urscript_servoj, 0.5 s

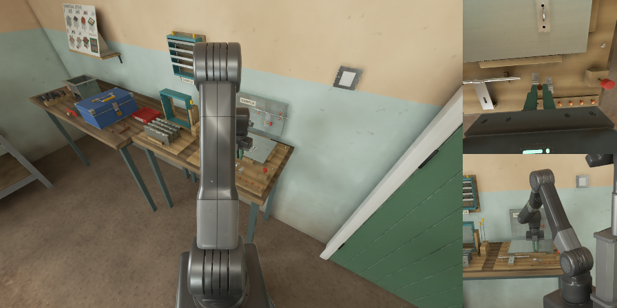R joints 8 47 83 0 51 31, 572 -136 67, -1 1 -100, -62 -78 0, 10. Torso joints 482. Base. Camera -85 -11 698, 73 -10 -68, -13 -99 0
servoj([0.1376, 0.8221, 1.4416, 0.0058, 0.8831, 0.5331])
rq_move(231)
set_torso([0.482])
set_base([0.000, 0.000, 0.0000])

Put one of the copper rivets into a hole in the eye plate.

servoj([0.2448, 0.9793, 1.1188, -0.0037, 1.0412, 0.4394])
rq_move(255)
set_base([0.000, 0.000, -0.0001])
